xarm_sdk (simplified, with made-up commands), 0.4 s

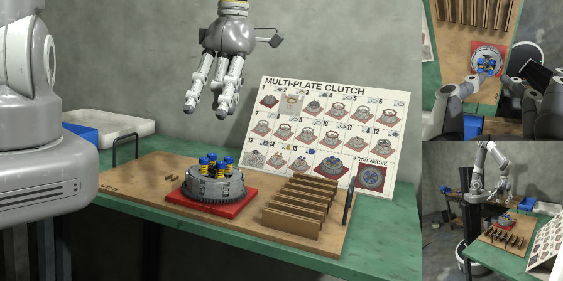R 478 9 231, 1 0 -100, -88 -48 -1, 31, tips 0 -28 176, 30 124 158, 0 26 178, -30 125 157. Camera -69 -545 360, 66 71 -25, 74 -66 7
arm.set_servo_cartesian([478.2, 8.8, 231.0, -179.6, -0.5, -61.3])
arm.set_gripper_position(172)
arm.move_thumb(0.0, -28.1, 175.8)
arm.move_index(30.3, 123.7, 158.0)
arm.move_middle(0.0, 26.0, 178.2)
arm.move_ring(-30.3, 124.8, 156.9)

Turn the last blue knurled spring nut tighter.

arm.set_servo_cartesian([477.3, 9.5, 246.6, -179.7, 0.0, -61.4])
arm.set_gripper_position(170)
arm.move_thumb(0.0, -27.9, 175.9)
arm.move_index(30.3, 125.0, 156.7)
arm.move_middle(0.0, 25.9, 178.4)
arm.move_ring(-30.3, 124.7, 157.0)
